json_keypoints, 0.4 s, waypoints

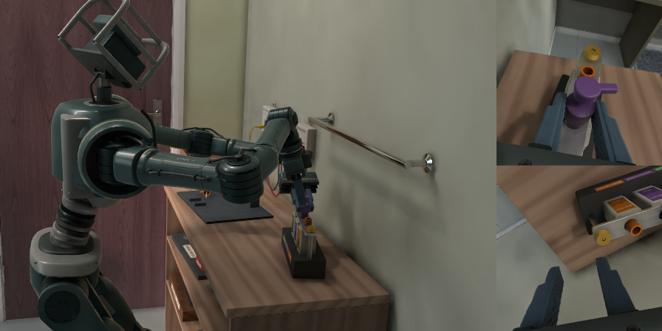R 507 -198 245, 32 2 -95, 26 96 11, 36. L 582 -40 163, -8 -86 -50, -100 10 0, 27. Base. Camera -46 -1569 689, 28 93 -24, 96 -27 5
{"right": {"points": [468.6, -200.5, 358.8, 499.3, -224.4, 241.9, 513.7, -170.6, 248.0]}, "left": {"points": [592.6, 64.0, 222.9, 558.9, -37.2, 163.2, 606.1, -41.9, 163.3]}, "base": [0.0, 0.0, 0.000]}

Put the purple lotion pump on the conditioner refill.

{"right": {"points": [468.8, -200.4, 358.5, 499.5, -224.4, 241.6, 513.9, -170.6, 247.8]}, "left": {"points": [592.7, 63.8, 217.8, 561.4, -37.7, 158.1, 603.8, -41.9, 158.2]}, "base": [-0.1, 0.1, 0.000]}
